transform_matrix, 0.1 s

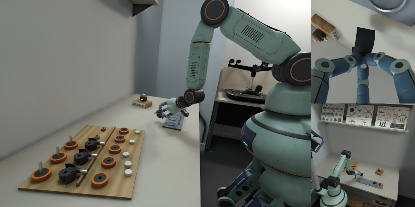R 504 -133 89, 67 -47 -58, 46 87 -18, 4, tips 0 -11 146, 9 5 146, -9 5 146. Base. Camera 340 711 391, 23 -93 -29, -96 -26 9
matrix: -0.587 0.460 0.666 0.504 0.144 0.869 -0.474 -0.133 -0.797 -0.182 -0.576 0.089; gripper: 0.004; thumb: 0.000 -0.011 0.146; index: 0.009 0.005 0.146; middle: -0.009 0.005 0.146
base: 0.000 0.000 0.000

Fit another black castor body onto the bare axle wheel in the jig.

matrix: -0.456 0.574 0.681 0.514 0.344 0.819 -0.460 -0.132 -0.821 0.025 -0.571 0.093; gripper: 0.000; thumb: 0.000 0.003 0.139; index: -0.008 -0.005 0.134; middle: 0.009 -0.005 0.134
